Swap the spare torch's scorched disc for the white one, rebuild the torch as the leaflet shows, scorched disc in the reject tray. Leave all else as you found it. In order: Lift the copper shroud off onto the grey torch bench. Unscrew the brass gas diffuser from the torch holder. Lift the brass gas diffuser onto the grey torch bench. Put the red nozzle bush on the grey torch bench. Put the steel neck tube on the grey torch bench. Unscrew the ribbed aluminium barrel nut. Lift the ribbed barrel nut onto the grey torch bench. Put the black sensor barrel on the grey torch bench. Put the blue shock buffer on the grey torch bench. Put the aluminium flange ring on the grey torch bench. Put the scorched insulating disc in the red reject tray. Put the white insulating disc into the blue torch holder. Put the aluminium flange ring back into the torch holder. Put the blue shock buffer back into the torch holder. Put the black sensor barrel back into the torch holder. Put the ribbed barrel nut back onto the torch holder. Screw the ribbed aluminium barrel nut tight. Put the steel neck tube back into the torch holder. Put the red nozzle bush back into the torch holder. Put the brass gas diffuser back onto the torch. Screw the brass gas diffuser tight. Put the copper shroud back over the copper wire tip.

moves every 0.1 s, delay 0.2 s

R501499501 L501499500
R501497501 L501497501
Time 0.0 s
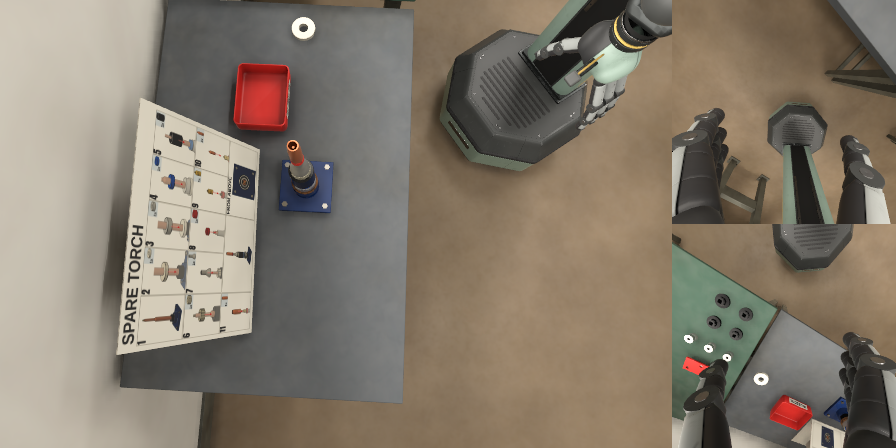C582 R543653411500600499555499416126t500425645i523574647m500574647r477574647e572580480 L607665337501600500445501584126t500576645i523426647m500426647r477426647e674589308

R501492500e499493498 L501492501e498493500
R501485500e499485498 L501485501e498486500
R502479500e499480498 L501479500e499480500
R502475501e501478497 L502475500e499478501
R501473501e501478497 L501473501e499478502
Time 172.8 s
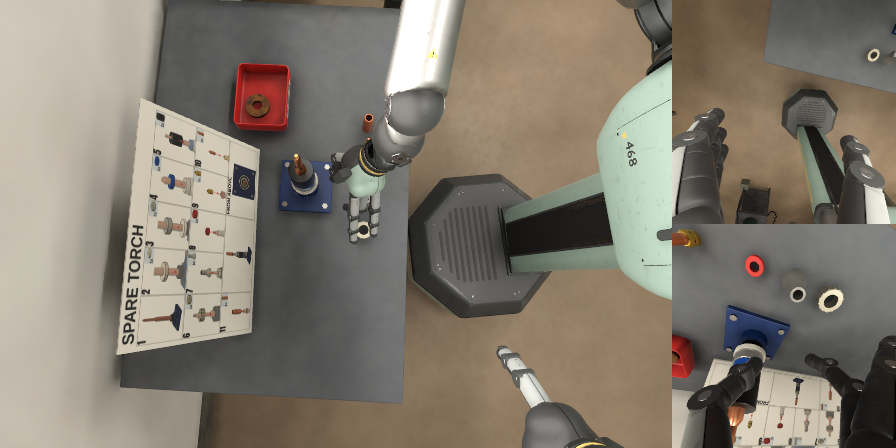C582 R504690292468593484546500411048t500466645i523602630m500532647r477600632e535583365 L560633205501600500491500600126t500576645i523426647m500426647r477426647e610559151

R509510489504484494500
R509510489504484494500
R509510490505484494500
R509510490506484495500
R509511489506484495500e495500472
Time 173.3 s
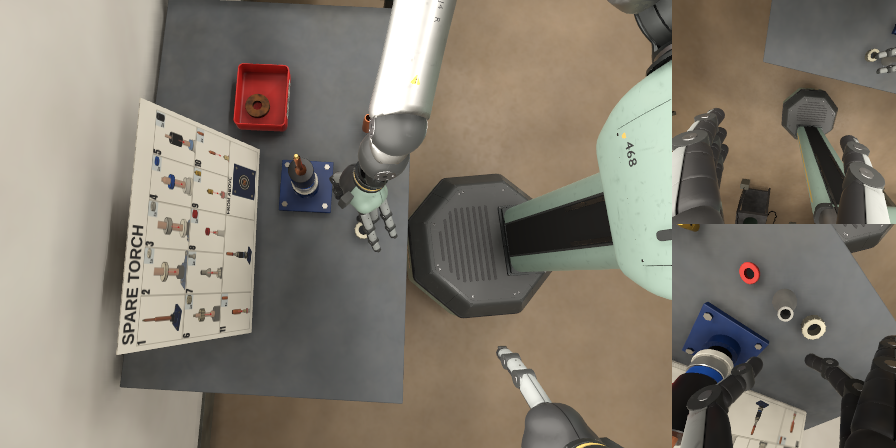C582 R508696286485598485571500430048t500466645i523602630m500532647r477600632e532586356 L560633205501600500491500600126t500576645i523426647m500426647r477426647e610559151

R510511488506484495500
R509510488506483496500
R509510490506484497500
R508509491506486497500
R506506494504491498500
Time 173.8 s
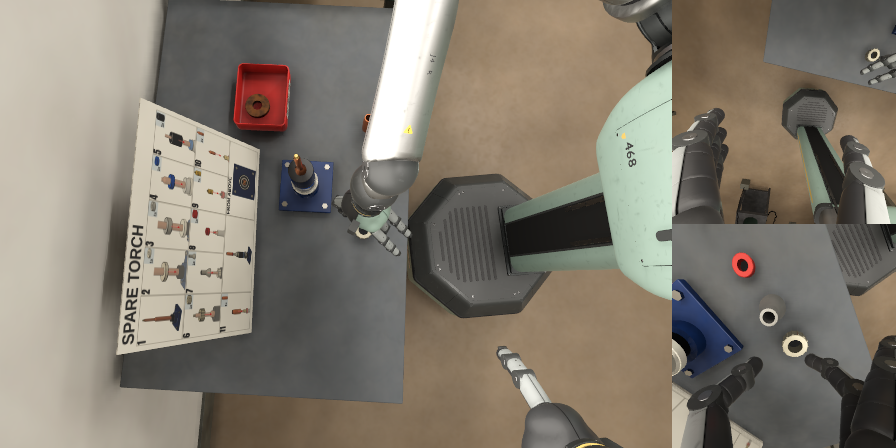C582 R513702279497600494590500456048t500466645i523602630m500532647r477600632e530587340 L560633205501600500491500600126t500576645i523426647m500426647r477426647e610559151

R504503497502494499500
R502501499501497500500
hold
R501499501
hold
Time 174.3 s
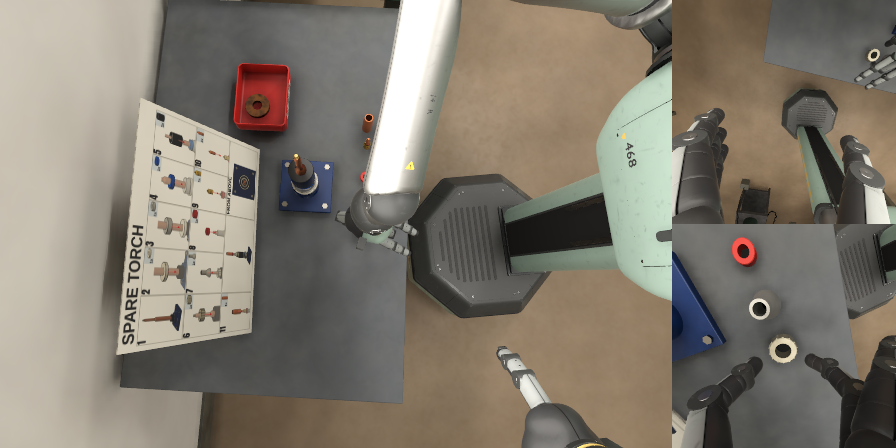C582 R515705277500600500595500468048t500466645i523602630m500532647r477600632e530588334 L560633205501600500491500600126t500576645i523426647m500426647r477426647e610559151

hold
R501503501
R501507501
R501513501
R501517500t500502500m500498500r500503497
R501515500t500505500m500495500
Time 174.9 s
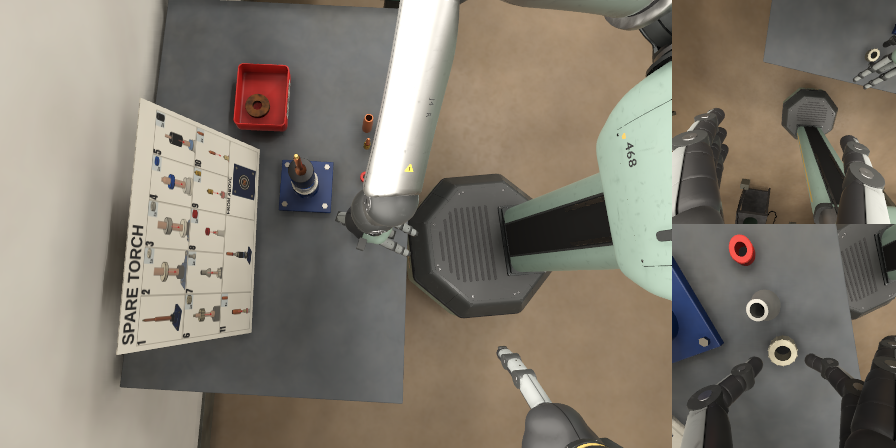C582 R515708277500600500595500468048t500466645i523602630m500532647r477600632e530590334 L560633205501600500491500600126t500576645i523426647m500426647r477426647e610559151

R501509501t500509500m500492500
R501503501t500511500m500490500
Rt500504499i500500499m500495499r500503497
Rt500506498i500498502m500491497r500501500
Rt500508497i500494505m500487495r500497503
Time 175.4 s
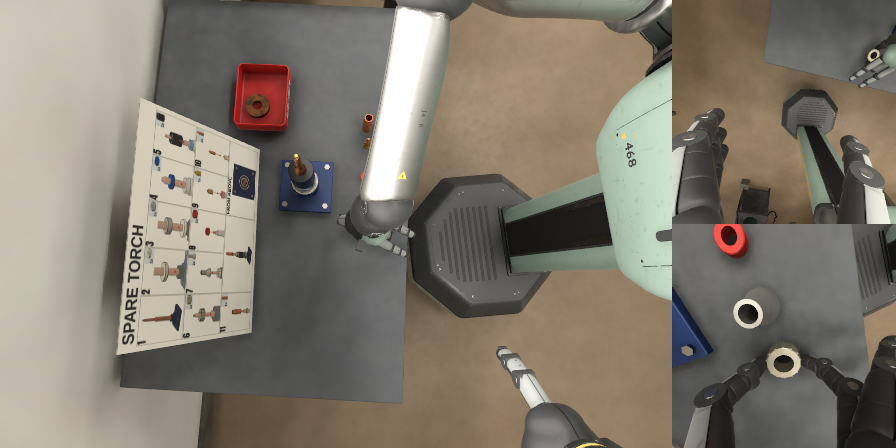C582 R516713276500600500595500468035t500473645i523602630m500525647r477599633e529594333 L560633205501600500491500600126t500576645i523426647m500426647r477426647e610559151

Ri500493505m500487496r500494504
Rt500509498i500493506r500494505
Ri500493505r500493505
Ri500493504r500493504
Ri500494504
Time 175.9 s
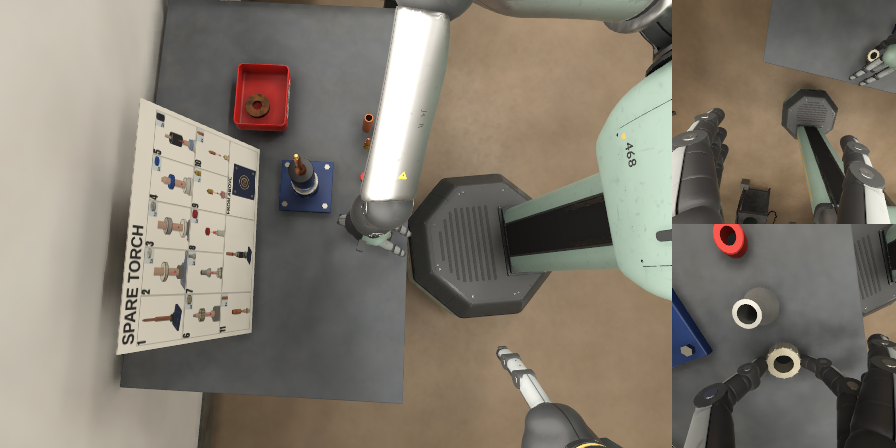C582 R516713276500600500595500468033t500474645i523592638m500524646r477593637e529594333 L560633205501600500491500600126t500576645i523426647m500426647r477426647e610559151

Ri500495503m500487497r500494503
R500498501t500508498i500494503m500488497r500493504
R500493501i500496502r500493504
R499485502500499500500t500507498i500497502m500489497r500493503
R495473506500497500500i500496502e504479505
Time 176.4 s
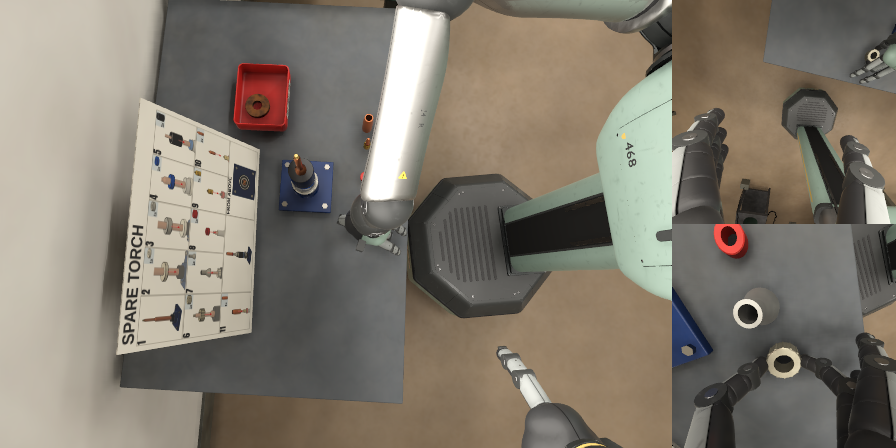C582 R515712276500600500595500468033t500474645i523583643m500524646r477582643e529593333 L560633205501600500491500600126t500576645i523426647m500426647r477426647e610559151

R491462509500495500500i500497501
R488455512500494500500i500499500m500490497
R485453514500492500500t500506498i500499500
R483451514500492500500i500498501
R484452514500492500500e513470509
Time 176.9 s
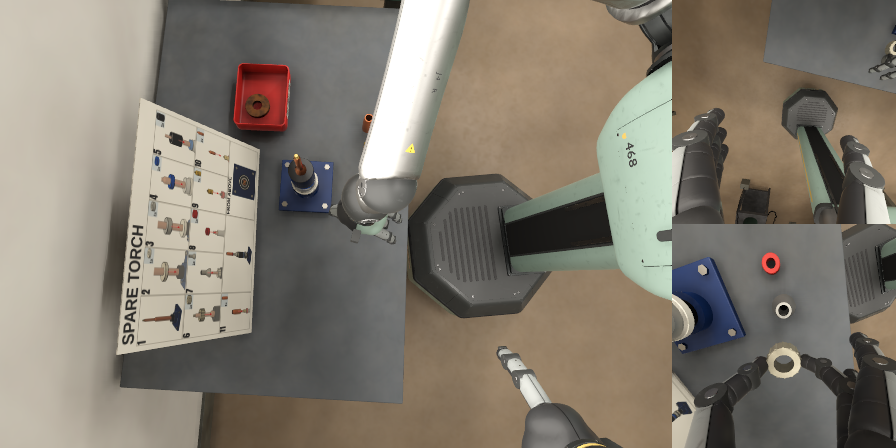C582 R510692281500600500597500478033t500474645i523580644m500524646r477578645e533578340 L560633205501600500491500600126t500576645i523426647m500426647r477426647e610559151

R484452515501492500500e515470507
R484452514500491500500e515473506
R484452514500491499500e515475505
R482453516500492500500e513478503
R478457519500492500500e508487504
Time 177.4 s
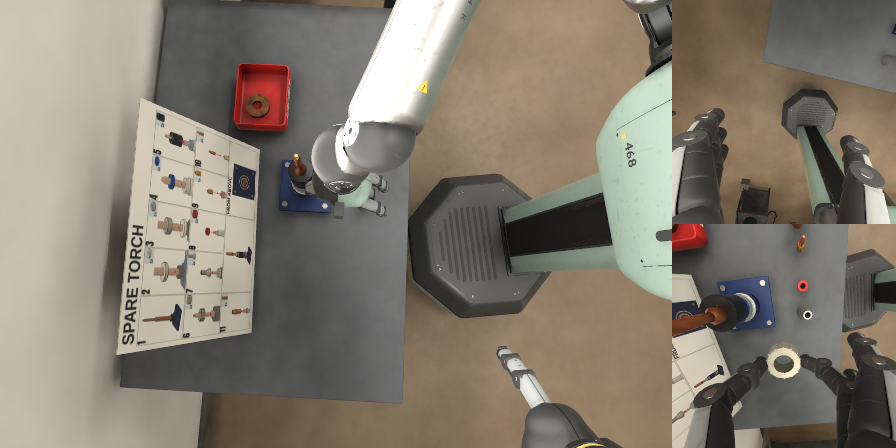C582 R500666288500600500600500494034t500473645i523578645m500524646r477578645e541562345 L560633205501600500491500600126t500576645i523426647m500426647r477426647e610559151

R475463522500491500500e504494502
R472477524500491500500e498503500
R471490525500493500500e495507498
R479502519500495500500e494508496
R490508510
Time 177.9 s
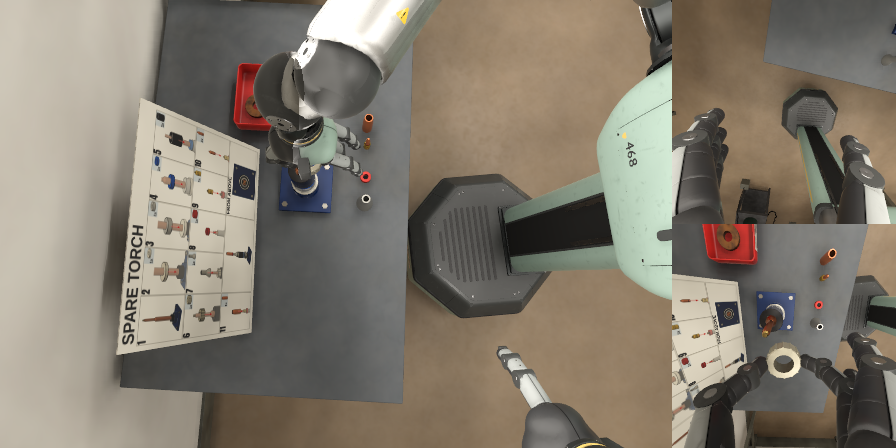C582 R486650300500600499600500510034t500473645i523578645m500524646r477578645e543559347 L560633205501600500491500600126t500576645i523426647m500426647r477426647e610559151

R497506504
hold
hold
hold
hold
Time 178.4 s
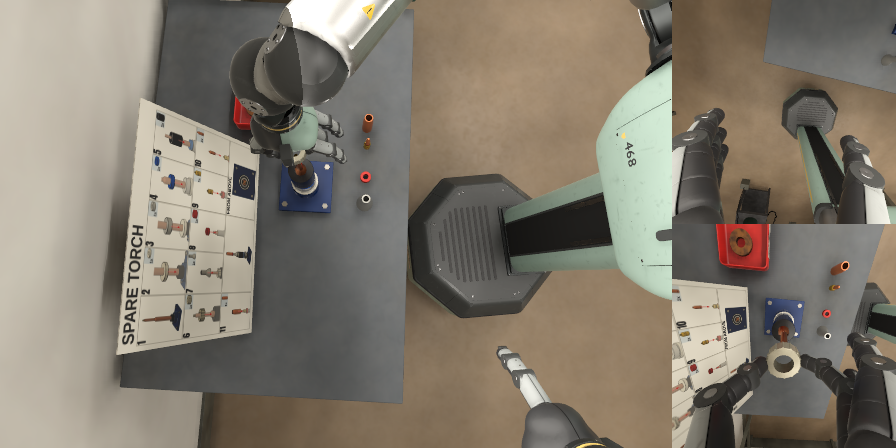C582 R483652302500600500599500512034t500473645i523578645m500524646r477578645e542561347 L560633205501600500491500600126t500576645i523426647m500426647r477426647e610559151

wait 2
R502504501
R501509501501499500500e494510500
R501518501e489518502
R501527501500500500500e489520503
R501532501
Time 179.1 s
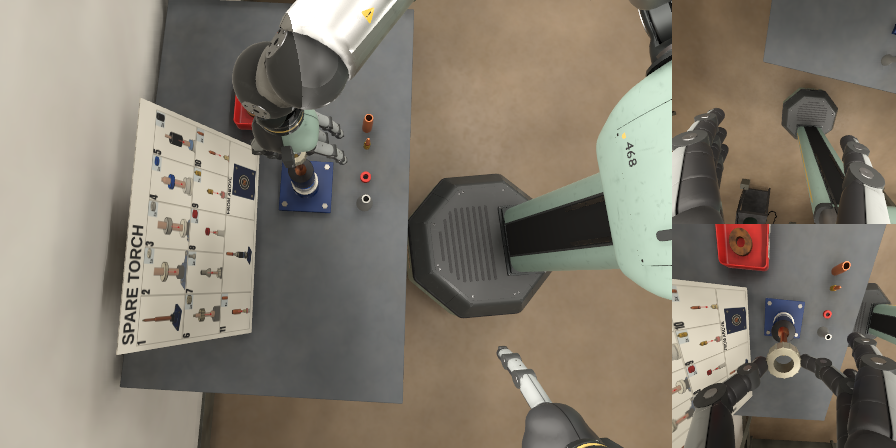C582 R482655302500600500599500513034t500473645i523578645m500524646r477578645e540565348 L560633205501600500491500600126t500576645i523426647m500426647r477426647e610559151

R501534501
R502527501
R502518501
R501512501e494514502
R501510501e494515503
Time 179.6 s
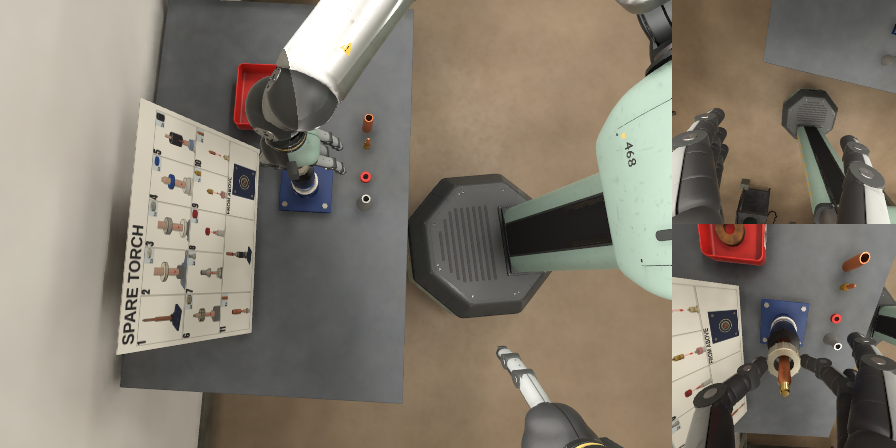C582 R482671302500600500599500512034t500473645i523578645m500524646r477578645e536573349 L560633205501600500491500600126t500576645i523426647m500426647r477426647e610559151

R501509501
R502507501
R501503501
hold
hold
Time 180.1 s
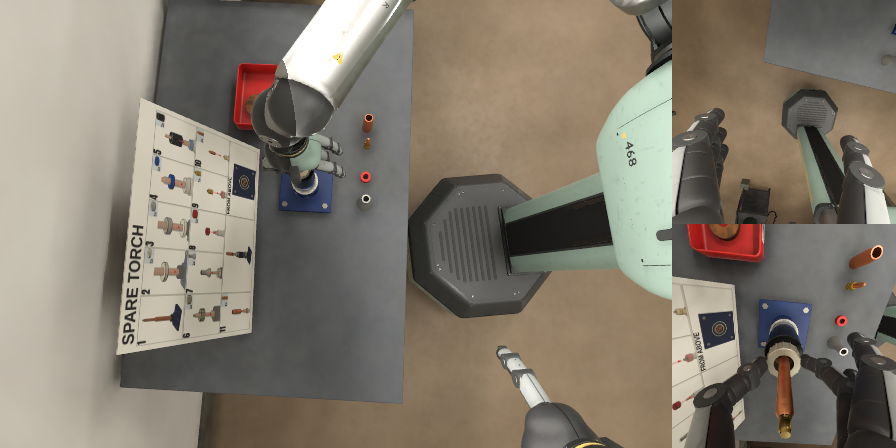C582 R482677302500600500599500512033t500473645i523578645m500524646r477578645e534578350 L560633205501600500491500600126t500576645i523426647m500426647r477426647e610559151

hold
hold
R501500500500522500500
R501500500500544500500
R501500501500550501500
R501500501500550501500
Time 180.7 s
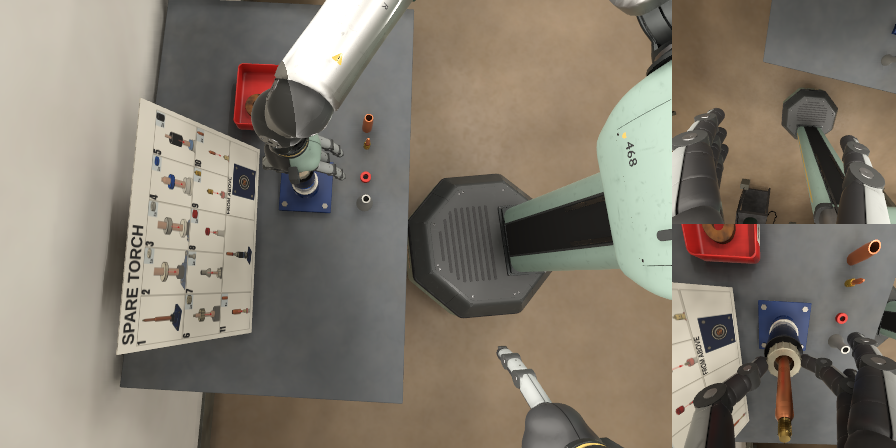C582 R482677302500600500599500489033t500473644i523578645m500524646r477578645e533581351 L560633205501600500491500600126t500576645i523426647m500426647r477426647e610559151

R501499501500552500500e498506499
R501499501500552500500e499501497
R501499501501551500500e500498496
R501500501500551500500
R501500501500552501500e500501499
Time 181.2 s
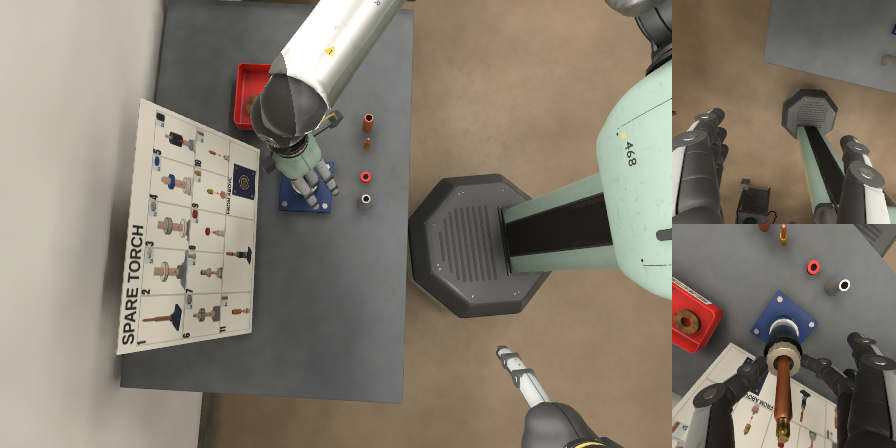C582 R482677302500600500547500412033t500473644i523578645m500524646r477578645e532583352 L560633205501600500491500600126t500576645i523426647m500426647r477426647e610559151

R502499502500551500500
R502499501500552500500e500499498
R501500501500552500500e499500497
R501499501501551501500e500499497
R502499501500550501500e499501499
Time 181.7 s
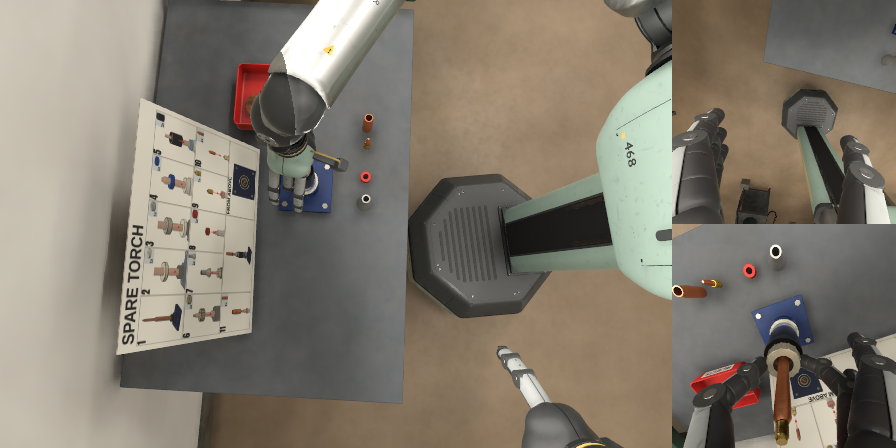C582 R482677303500600500452500412033t500473644i523578645m500524646r477578645e532583353 L560633205501600500491500600126t500576645i523426647m500426647r477426647e610559151

R502500501500551500500e499501498
R502500501500551500500t500505499m500493499
R502499501500552500500t500502500m500498500
R502499501500548500500t500499500m500500499e497510500
R501500501500530500500m500500499
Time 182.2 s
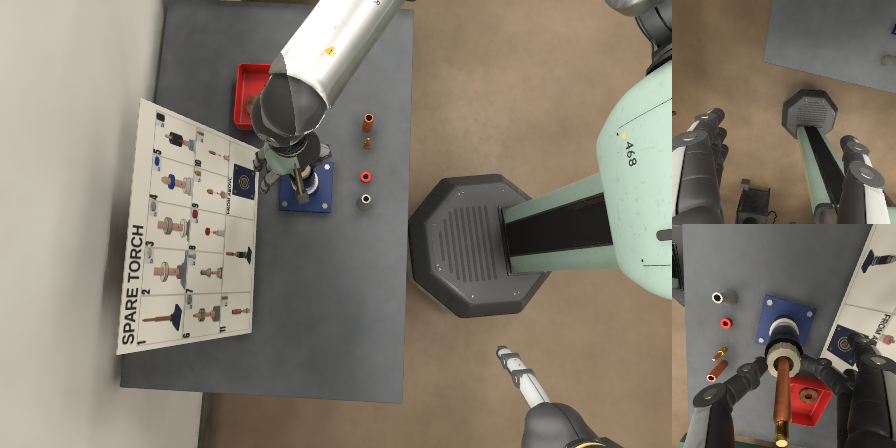C582 R482677303500600500400500490034t500473644i523578645m500525646r477578645e532586354 L560633205501600500491500600126t500576645i523426647m500426647r477426647e610559151

R501500500500507500500t500498500
R501499501500479500500m500501500
R500499500500456500500t500497500i500502499m500502500r500502499
R500499500500447500500t500498500e502488492
R501499500499445500500i500503499r500503499
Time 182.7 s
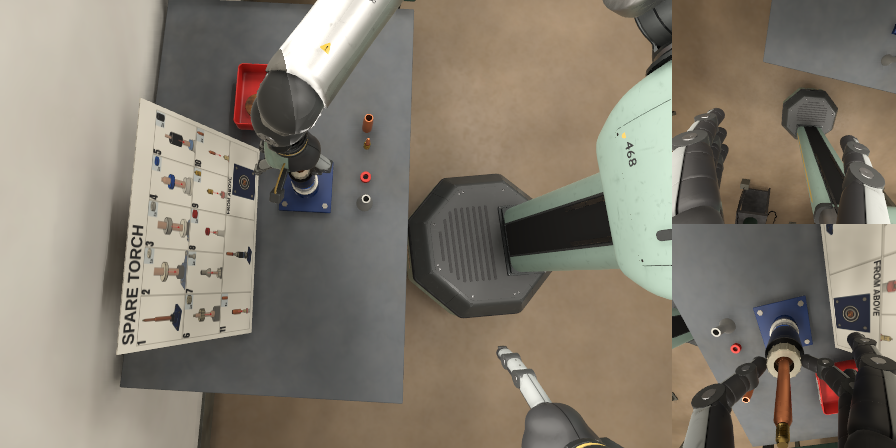C582 R482677303500600500400500504038t500471645i523578645m500527646r477578645e532585353 L560633205501600500491500600126t500576645i523426647m500426647r477426647e610559151

R501499500499446500500i500504498r500504498
R502499501500446500500i500513493r500513493e503488492
R501499501500445500500i500513492m500501500r500516491
R501499501499446500500i500512492r500515491
R502499501499445500500t500499500i500509493r500510493e500500499
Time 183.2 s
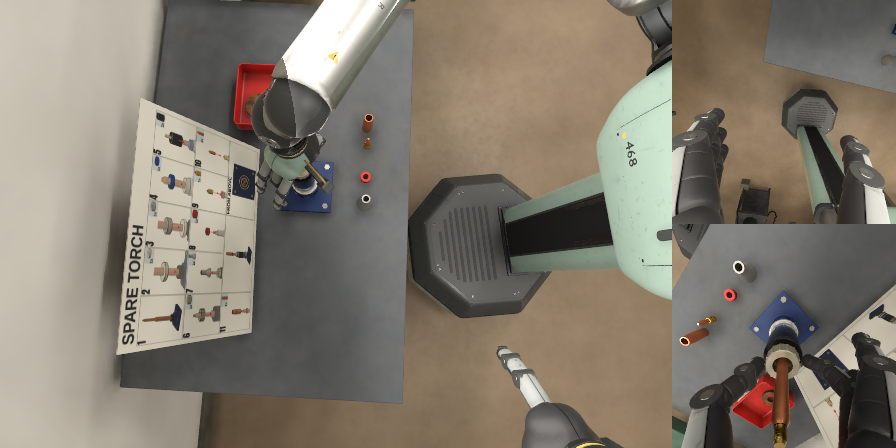C582 R482677302500600500446500416041t500470645i523587641m500528646r477587640e534578350 L560633205501600500491500600126t500576645i523426647m500426647r477426647e610559151

R502499501500445500500i500508494r500505496
R501500501500446500500i500507495m500501501r500504497e498504498
R501499501500446500500i500505496r500503497
R502499502500447499500e499501498
R502498501500445499500r500503497e499502499
